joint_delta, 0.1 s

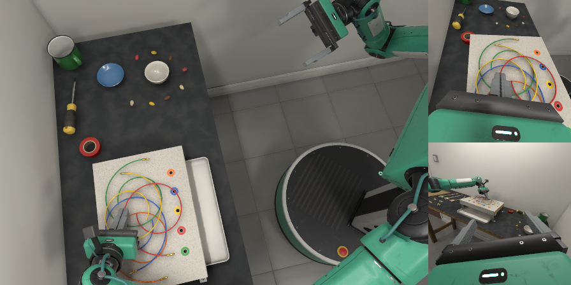R joints 28 23 -21 135 -116 57 -26, 486 -20 1074, 40 91 -7, 87 -36 34, 110. L joints 38 66 -22 70 -69 81 -68, 634 559 921, 40 -65 -64, -85 -53 0, 1. Torso joints 560. Camera 391 508 1746, 17 -27 -95, -84 -54 0

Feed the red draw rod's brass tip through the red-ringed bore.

L496507503508505500504499
